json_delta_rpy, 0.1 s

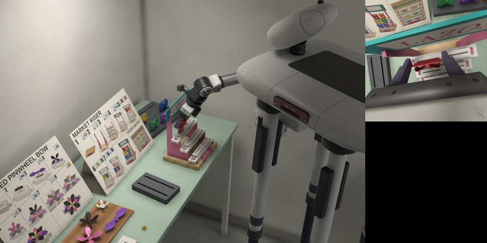R 676 101 968, 41 22 -89, 47 -88 0, 68. Base. Camera -784 1132 2113, 69 -49 -54, -58 -81 0

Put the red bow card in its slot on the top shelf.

{"arm": {"grip": 0.67}}
